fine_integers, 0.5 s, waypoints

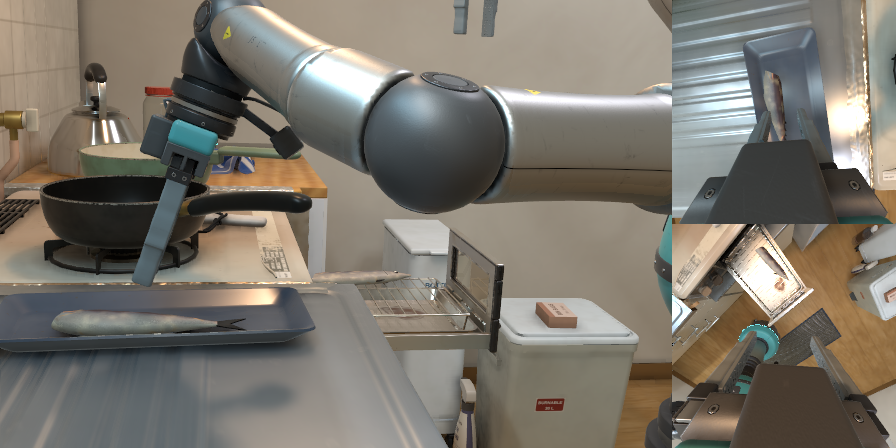R 437 -190 1109, 0 0 -100, 0 -100 0, 80. L 435 435 864, 21 26 -94, 69 -72 -5, 38. Camera -108 885 1061, 58 -79 -21, -80 -60 4
43726,-19033,110908,31412,3,4,8000,43457,43503,86441,-27317,-10811,-4377,3762

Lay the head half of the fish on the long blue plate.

43752,-19043,110895,31415,5,1,8000,47740,31515,94266,-28192,-9678,-5696,4062
